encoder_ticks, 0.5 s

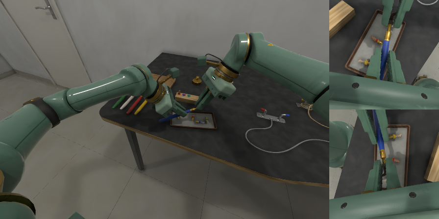R joints 112 -5 -93 43 -91 103 -110, 597 85 95, -25 35 -90, 82 58 0, 9. L joints 69 52 -50 120 92 -74 23, 562 134 69, 41 -57 -71, -82 -57 -1, 13. Torso joints 160. Camera 226 37 414, 64 32 -70, 45 -89 0
3323,1990,988,2543,1008,3215,801,9,2831,2637,1480,3417,3089,1205,2310,13,160

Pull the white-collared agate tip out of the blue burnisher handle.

3329,1994,983,2532,1008,3227,783,0,2831,2638,1480,3418,3091,1205,2310,0,160
